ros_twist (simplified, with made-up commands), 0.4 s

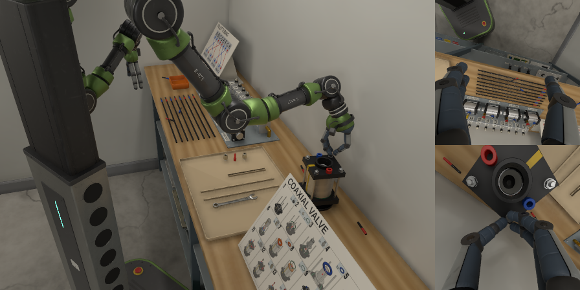R 575 -547 1053, -1 2 -100, -16 99 2, 1, tips 0 -9 145, 12 8 147, -12 11 148. L 413 320 1136, 0 0 -100, 42 91 0, 126, tips 0 75 145, 12 -74 147, -12 -74 147. Base. Camera -518 -900 1780, 65 52 -55, 63 -78 1

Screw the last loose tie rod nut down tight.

right_twist: {linear: {x: -0.010, y: 0.000, z: -0.014}, angular: {x: 0.01, y: 0.00, z: -1.50}}
right_gripper: {position: 0.000}
right_thumb: {thumb_x: 0.000, thumb_y: 0.000, thumb_z: 0.000}
right_index: {index_x: 0.000, index_y: 0.000, index_z: 0.000}
right_middle: {middle_x: 0.000, middle_y: -0.006, middle_z: -0.002}
left_twist: {linear: {x: -0.001, y: 0.001, z: 0.000}, angular: {x: 0.00, y: 0.00, z: 0.00}}
left_gripper: {position: 0.126}
left_thumb: {thumb_x: 0.000, thumb_y: 0.000, thumb_z: 0.000}
left_index: {index_x: 0.000, index_y: 0.000, index_z: 0.000}
left_middle: {middle_x: 0.000, middle_y: 0.000, middle_z: 0.000}
cmd_vel: {linear: {x: 0.000, y: 0.000}, angular: {z: 0.000}}
